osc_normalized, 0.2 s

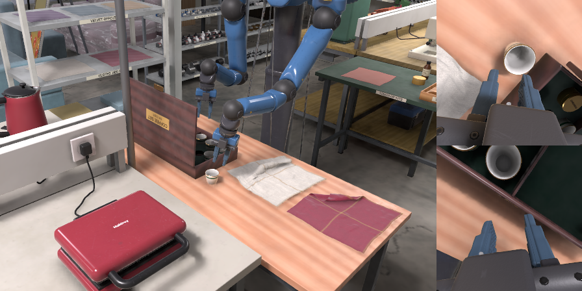R 319 -238 122, 18 0 -98, 40 -91 7, 40. L 633 -11 105, 3 -18 -98, 11 -98 18, 30. Base. Camera 1909 535 927, -80 -35 -48, -42 91 3

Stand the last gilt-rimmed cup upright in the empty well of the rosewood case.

[0.000, 0.000, 0.000, 0.000, 0.000, 0.000, 0.15, 0.034, 0.036, -0.010, -0.031, 0.016, 0.054, 0.37, 0.000, 0.000, 0.000]
